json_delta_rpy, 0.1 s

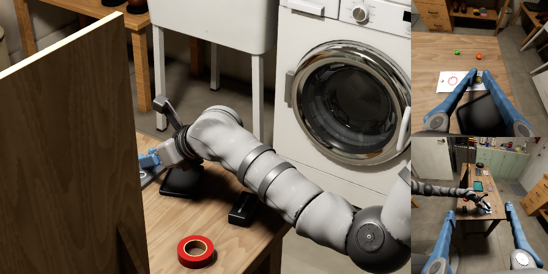R 420 -82 415, 47 75 -47, 88 -37 28, 124. L 692 118 29, 66 -41 -62, -53 -85 0, 13. Camera 312 1137 833, 20 -79 -57, -97 -23 -2

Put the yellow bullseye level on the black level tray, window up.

{"left": {"position": {"x": 0.0, "y": 0.0, "z": 2.0}, "grip": 0.10}}
